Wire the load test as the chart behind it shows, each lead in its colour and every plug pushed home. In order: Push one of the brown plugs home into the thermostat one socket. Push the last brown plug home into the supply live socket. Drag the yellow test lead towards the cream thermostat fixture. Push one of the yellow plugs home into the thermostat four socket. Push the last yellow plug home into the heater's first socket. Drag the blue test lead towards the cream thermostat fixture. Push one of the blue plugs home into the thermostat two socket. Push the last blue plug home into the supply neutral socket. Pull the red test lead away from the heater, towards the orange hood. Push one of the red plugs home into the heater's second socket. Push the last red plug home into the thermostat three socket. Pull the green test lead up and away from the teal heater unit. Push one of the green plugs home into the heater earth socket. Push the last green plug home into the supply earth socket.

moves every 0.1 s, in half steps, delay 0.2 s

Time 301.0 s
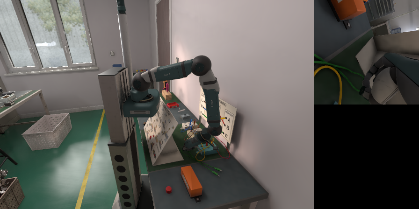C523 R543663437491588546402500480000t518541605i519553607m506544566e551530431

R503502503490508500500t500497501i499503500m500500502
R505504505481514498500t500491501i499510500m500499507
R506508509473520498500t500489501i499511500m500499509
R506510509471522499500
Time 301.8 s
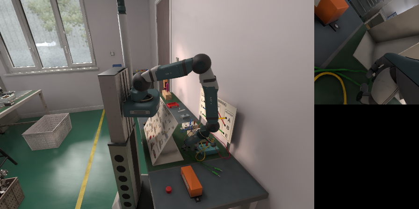C523 R545666438499597522400499499008t518530606i518564607m506543573e552529436

R502522500
R500520500498502500500
R500520500
R500514500500500500500
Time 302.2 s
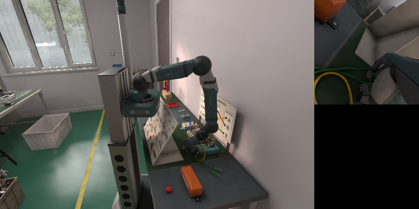C523 R546670438501598518400500504009t518530606i518564607m506543574e553531437

hold
R500506498i499500501
hold
Ri499501502
Rt500505500i500496501
hold
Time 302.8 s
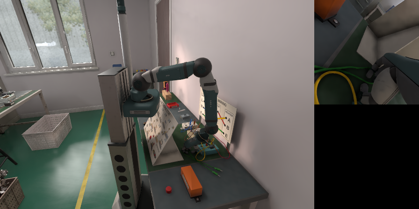C523 R545672438501599517400500504009t517530606i518564607m506543574e554533437

hold
Ri500496501
hold
Rt500497500i500496501
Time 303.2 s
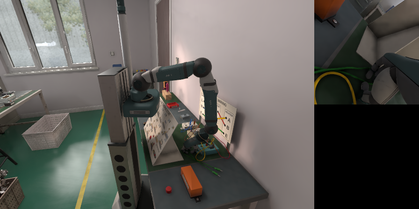C523 R545672438500599517400500505004t517534606i518562607m506543574e554533437

Rt500496500
Ri500496501
Ri500496501
Rt500501500i500499500
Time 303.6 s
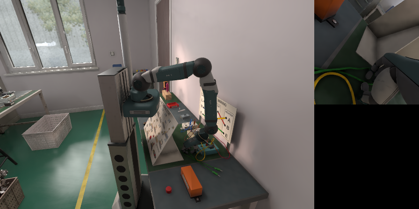C523 R545672438500599517400499505005t517532606i518560607m506543574e554533437

Rt501504499i501498499m500500498
Rt501506498i501496498m500500497
Rm500500497
Rm500500497
Rt500502500i500497500m500500497
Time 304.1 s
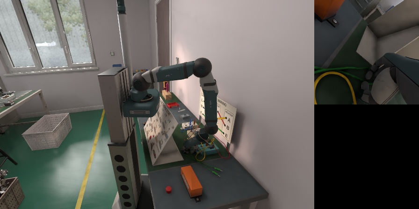C523 R545672438500599517400500505000t518535605i519558606m506544572e554534437

Rt500502500i500497500m500500497
Ri500497500m500500497
Rt500502499i500497500m500500497
Ri500497500m500500497
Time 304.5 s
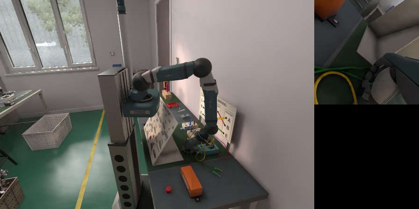C523 R545672438501599517400500505000t518538604i519556605m507544569e554534437

Rt500502500m500500497
Rm500500497
Rt500502500i500497500
Rm500501498
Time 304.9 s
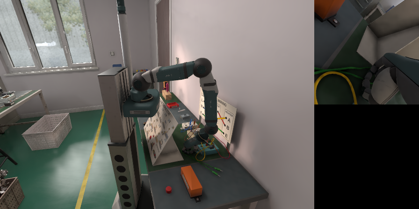C523 R545672438501599517400500505000t518540604i519554605m507544565e554534437

hold
Rt500502500
hold
hold
R502504500t500502499i501497500
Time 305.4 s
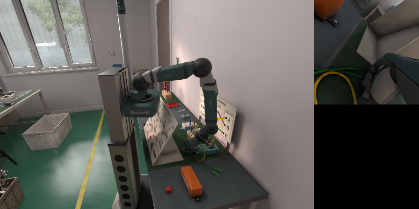C523 R545672438501599517400500505000t518540604i519554605m507545563e554534437

hold
hold
Rt500503499i500496499
hold
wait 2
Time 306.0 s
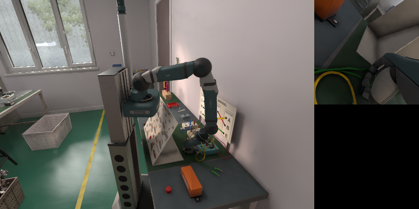C523 R545672438501599517400500505000t519540605i520553606m507545563e554533437

R502504500i501496499
R502498500
R502490500t500504498
R500480498t500505498i501495498
R499470496t500503499i500497499
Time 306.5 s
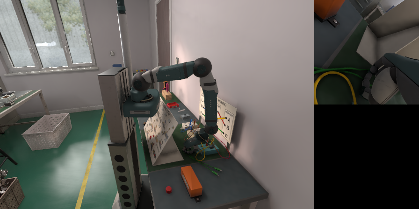C523 R545671438501599517400500504000t519540605i520553606m507545563e554533437

R499458496t499502500i499498500m500500501
R501448496500502500500t499502499m500500502
R499442496i500498499
R499444494m500500502
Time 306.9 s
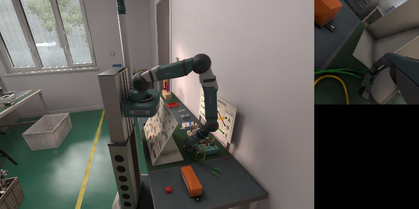C523 R546665438501598517400500505000t518540606i519552607m507545563e552527437

R501452494500502502500
R501464496
R500480498
R498494500500500500500m500500501
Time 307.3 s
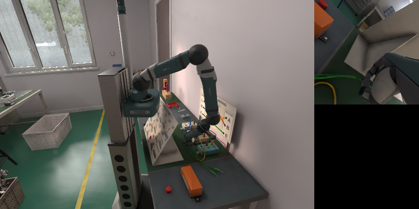C523 R545655437502598517400501506000t518540606i519552607m507544565e548517437

R500500500
hold
hold
hold
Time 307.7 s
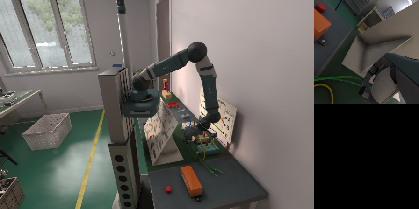C523 R545651437501598517400500506000t518540606i519552607m507544566e546515437

hold
hold
R503492497500500498500
R506484492501500496500
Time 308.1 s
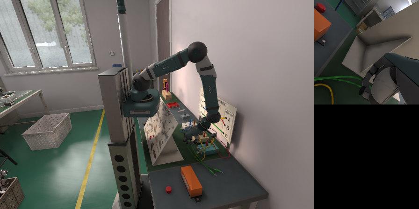C523 R545651437501598517400500506000t518540606i519552607m507544566e546515437

R509476488501500496500
R513472485501500494500
R514468482500500492500
R516464480500500492500
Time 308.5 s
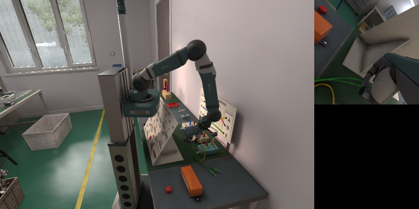C523 R547648435503598518400502506000t518540606i519552607m507544566e545512437

R519456477502500489500
R524446472503498487500
R526440469502494483500
R528438469502492481500
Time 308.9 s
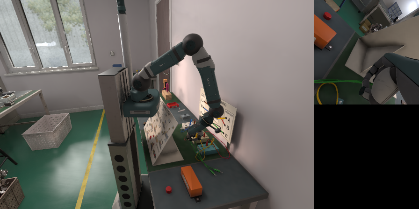C523 R551640431510598519401509507000t518540606i519552607m507544566e539505435

R529434467501490479500
R529432467501486477500
R527432467500482473500
R528432469500478473500
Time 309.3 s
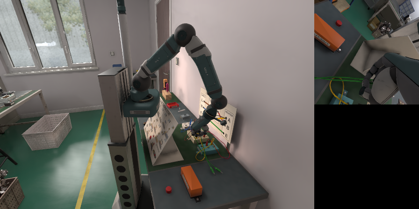C523 R557626424523595521403523501000t518540606i519552607m507544566e529494435

R530428470498474472500
R531428472495472470500
R527428475493468471500
R526428478491466471500
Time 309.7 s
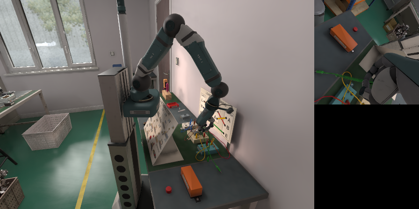C523 R564611417538589526410542486000t518540606i519552607m507544566e517484437

R525428482489466472500
R523430484487466472500
R522432487486468475500
R520438489485470479500t500502499i500498499
